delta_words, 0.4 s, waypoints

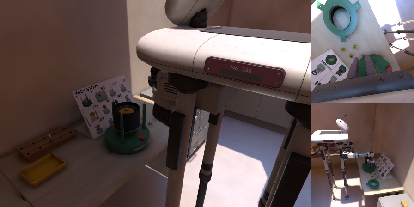R 21 502 1129, 1 100 2, 56 1 -83, 20. Base. Camera 725, 1 44 90, 100 -3 0

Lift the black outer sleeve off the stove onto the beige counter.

R left 59 up 50 near 101 tipnear 1 ccw 37 B499500500
